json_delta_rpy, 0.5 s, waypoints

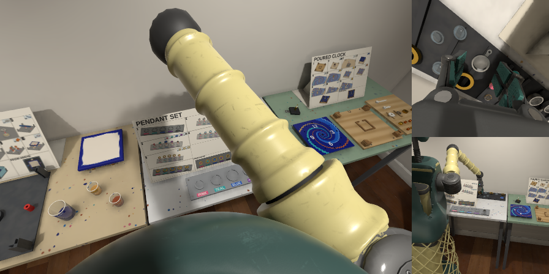R 830 -300 879, -1 0 -100, -35 94 0, 66. Base. Head -16 51. Camera 123 -21 1637, 60 -17 -78, -28 -96 0

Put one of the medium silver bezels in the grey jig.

{"arm": {"position": {"x": -1.6, "y": -1.1, "z": -6.7}, "rotation": {"roll": 0.5, "pitch": -0.1, "yaw": 2.1}, "grip": 0.47}}
